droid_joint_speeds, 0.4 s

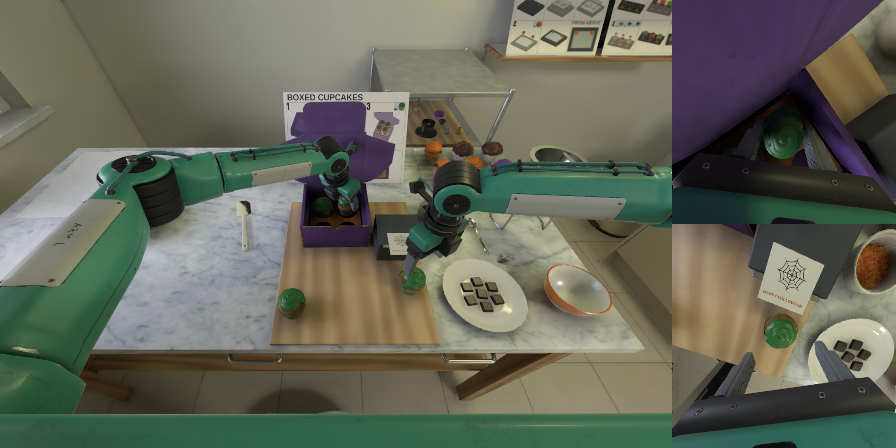R joints 93 49 -104 123 86 -79 42, 470 -198 136, 0 1 -100, 52 -85 -1, 82. L joints 82 12 -97 69 80 -60 16, 726 -36 75, 25 -23 -94, -70 -72 0, 53. Torso joints 743. Base. Head 0 48. Camera 136 -2 632, 67 0 -74, 0 -100 0

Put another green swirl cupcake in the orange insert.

[-0.01, 0.00, 0.00, 0.00, -0.01, 0.01, 0.00, 0.26, -0.06, -0.02, -0.02, -0.05, -0.03, 0.05, -0.02, 0.38, 0.003, 0.000, 0.000, 0.000, 0.00, 0.00]
